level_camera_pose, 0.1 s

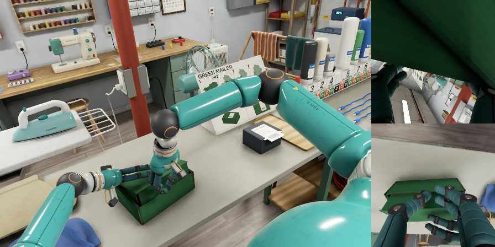R -110 540 588, -14 98 16, -75 0 -66, 5, tips 0 -12 146, 12 11 147, -12 10 147. L -217 578 691, 60 45 66, -78 51 36, 100, tips 0 59 145, 12 -58 147, -12 -58 146. Base. Camera 674, -5 49 87, 100 9 0
R473635397486598516425500434005t500500500i500500500m500500500 L446644423560545566422551536100t500500500i500500500m500500500 B500500500

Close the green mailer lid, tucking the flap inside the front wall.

R474631407490599512425500433006 L446645423560545565422551537100t500499500i500501499
